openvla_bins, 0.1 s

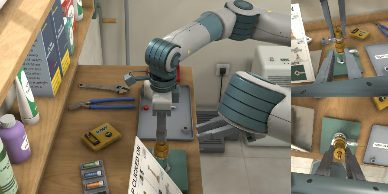R 44 100 1105, 1 78 63, 4 -63 78, 29. L 156 100 1097, -90 31 30, 4 -63 78, 26. Base. Camera 1775, -1 -78 -62

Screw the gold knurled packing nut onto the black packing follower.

128 129 129 128 128 128 0 128 128 128 128 128 128 52 128 128 128
